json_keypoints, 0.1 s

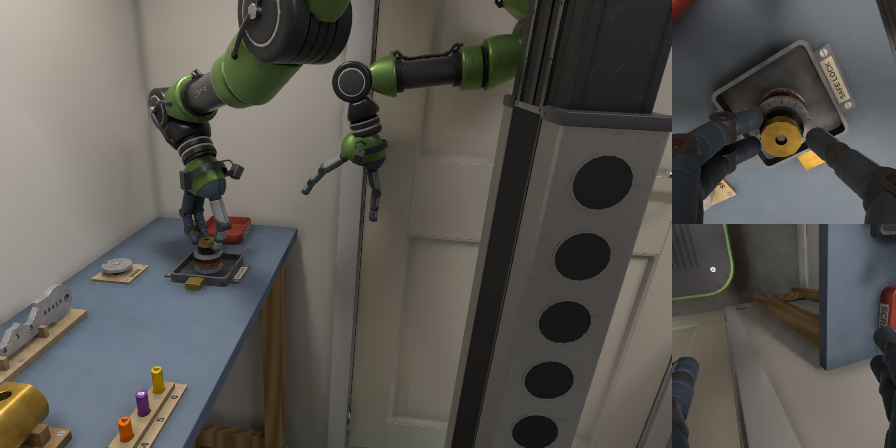R 202 -222 112, 34 0 -94, 94 0 34, 126, tips 0 -75 146, 12 74 147, -12 74 147. L 431 -76 67, 1 -1 -100, -81 59 -1, 33, tips 0 25 145, 12 -24 147, -12 -24 146. Base. Camera 139 626 385, 8 -93 -36, -99 -10 4
{"right": {"points": [160.6, -222.5, 224.1, 133.4, -222.7, 86.3, 270.5, -222.0, 136.7], "thumb": [0.0, -74.9, 145.6], "index": [11.5, 73.7, 146.7], "middle": [-11.5, 73.7, 146.7]}, "left": {"points": [429.9, -75.2, 186.9, 409.6, -60.8, 66.6, 452.2, -91.5, 67.2], "thumb": [0.0, 25.4, 145.4], "index": [11.5, -24.1, 147.0], "middle": [-11.5, -24.4, 146.4]}, "base": [0.0, 0.0, 0.000]}

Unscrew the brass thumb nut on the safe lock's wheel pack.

{"right": {"points": [160.3, -222.3, 224.2, 133.3, -222.4, 86.4, 270.4, -221.8, 136.9], "index": [11.5, 73.6, 146.7], "middle": [-11.5, 73.6, 146.7]}, "left": {"points": [430.4, -76.0, 188.2, 422.3, -51.1, 68.2, 438.8, -101.3, 68.3], "thumb": [0.0, 24.7, 145.1], "index": [11.5, -23.5, 146.9], "middle": [-11.5, -24.5, 146.4]}}
